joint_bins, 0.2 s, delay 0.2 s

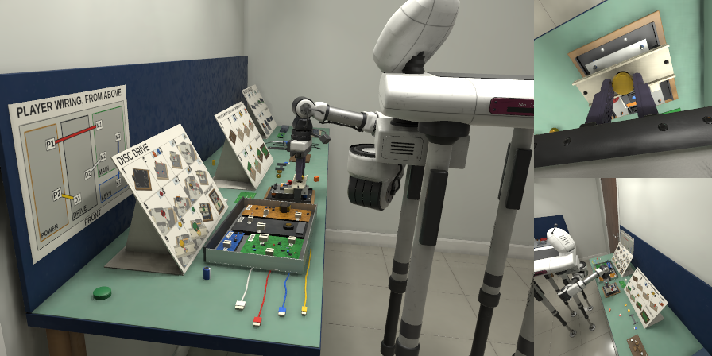R joints 114 101 -64 130 -65 102 -153, 465 -236 909, 0 0 -100, 10 100 0, 26. Torso joints 481. Base. Camera 285 1098 1312, 20 -93 -30, -97 -22 2

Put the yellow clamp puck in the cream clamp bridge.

128 127 126 129 126 127 128 0 128 128 128 128
